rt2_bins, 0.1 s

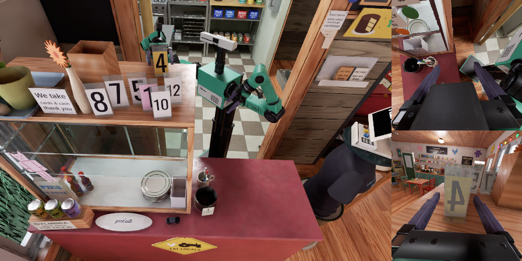R 574 97 1704, 56 83 -3, 83 -56 0, 80. L 275 269 1423, 27 -42 -86, -76 -65 8, 80. Camera 1026 750 2107, -51 -48 -71, -72 70 4

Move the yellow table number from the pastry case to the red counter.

0 130 131 128 128 128 128 0 128 128 128 128 128 128 0
